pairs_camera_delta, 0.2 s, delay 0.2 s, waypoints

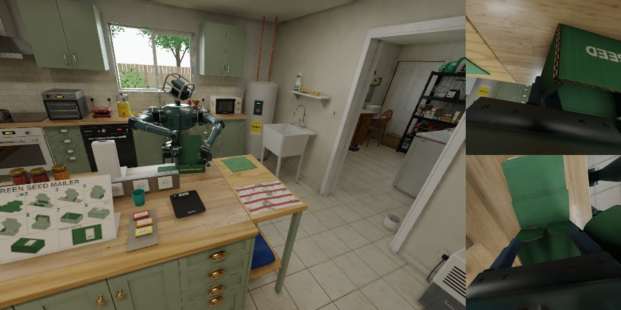R -433 46 1492, -7 91 41, -25 -42 87, 99. L -234 63 1572, -18 46 87, -97 4 -22, 10. Base. Camera 770, 6 -91 -42

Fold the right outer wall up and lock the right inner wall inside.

R: position x=-1 y=+12 z=+7 rotation rx=-0.2 ry=-0.5 rz=+0.0 grip=+1 | L: position x=-1 y=+30 z=+10 rotation rx=+0.4 ry=-0.4 rz=-0.5 grip=+10 | base forward=+0 left=+0 turn_left=+0.0
